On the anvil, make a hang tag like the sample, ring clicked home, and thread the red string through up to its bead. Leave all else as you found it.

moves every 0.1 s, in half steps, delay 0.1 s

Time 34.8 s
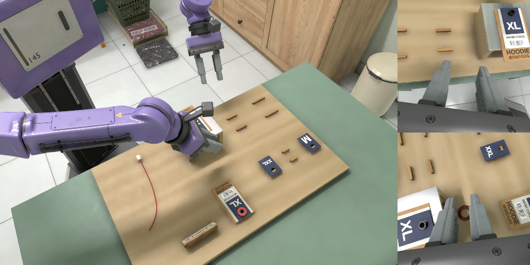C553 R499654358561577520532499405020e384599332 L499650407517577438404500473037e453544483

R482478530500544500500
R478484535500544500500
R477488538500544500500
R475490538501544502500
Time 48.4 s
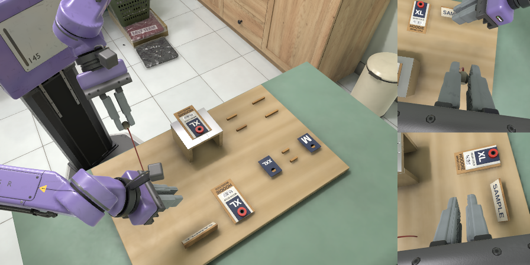C553 R476650319555576533551500414013e364601319 L453620348528582451413500450015e463559454

L557436530519500510500
L567438539519498510500
L578442546520498512500
L582450551520500512500
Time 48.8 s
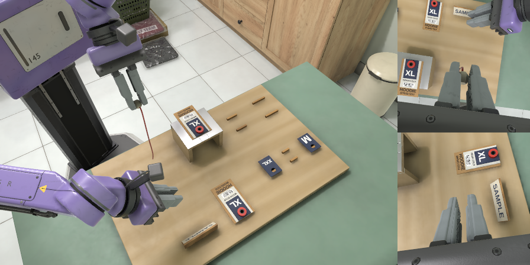C553 R476650319555576533551500414013e364601319 L463608354523589461414500450015e464558459

L583460552520500512500
L580468550519500510500
L575476546518500508500
L567482543515500507500
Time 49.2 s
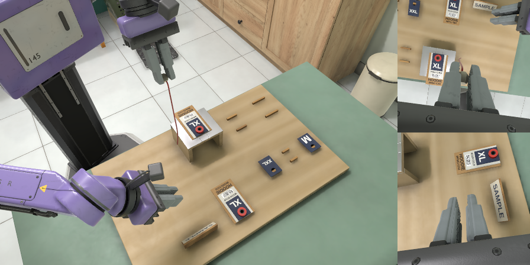C553 R476650319555576533551500414013e364601319 L478601363516594471414500450015e466558462

L555488534512500505500
L539492526506500503500
L527496517505500502500
L518498513
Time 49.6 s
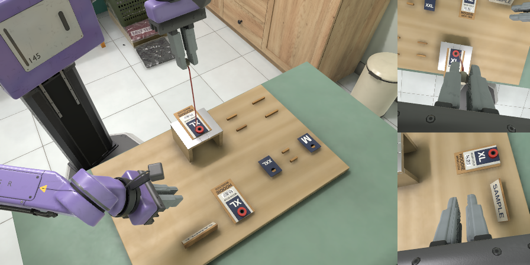C553 R476650319555576533551500414013e364601319 L487599368513597478413500450015e466559463

L510500506503500501500
hold
hold
hold
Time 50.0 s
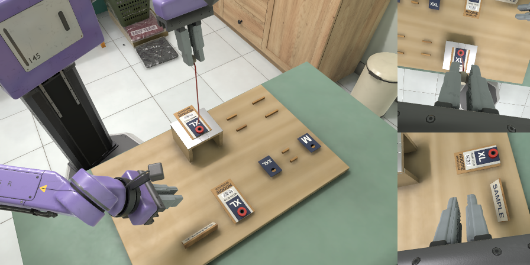C553 R476650319555576533551500414013e364601319 L489599370512597479413500450015e466559462

hold
hold
hold
hold
